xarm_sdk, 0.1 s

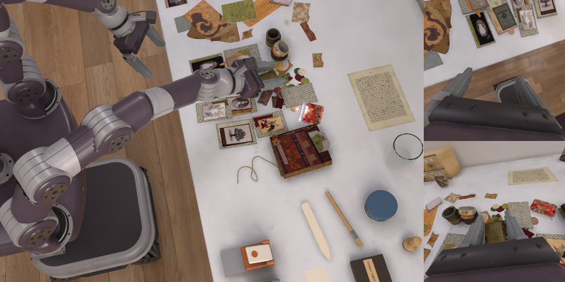R 717 83 47, 87 19 -45, 21 -98 0, 46. L 404 204 72, 36 -24 -90, -49 -87 4, 94. Camera 505 -533 1142, 1 39 -92, 98 -21 -8
right.set_servo_cartesian([717.5, 83.3, 47.4, -179.9, -63.4, 12.1])
right.set_gripper_position(414)
left.set_servo_cartesian([404.5, 204.4, 71.7, 177.4, -25.6, -28.0])
left.set_gripper_position(850)

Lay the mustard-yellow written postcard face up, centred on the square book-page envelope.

right.set_servo_cartesian([702.9, 101.3, 33.2, -180.9, -63.6, 6.1])
right.set_gripper_position(405)
left.set_servo_cartesian([404.6, 204.6, 71.7, 177.5, -25.6, -28.0])
